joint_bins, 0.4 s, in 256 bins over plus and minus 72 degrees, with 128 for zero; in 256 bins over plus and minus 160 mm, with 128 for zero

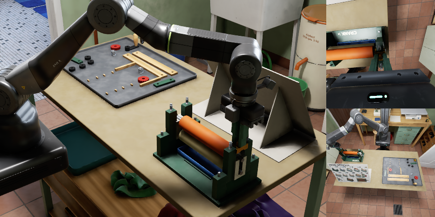R joints 48 58 38 0 84 -50, 473 -561 175, 0 0 -100, 3 -100 0, 13. Torso joints 499. Base. Camera -288 -1275 890, 50 70 -51, 81 -59 -1

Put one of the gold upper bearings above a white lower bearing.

128 130 131 128 123 128 1 128 128 128 128
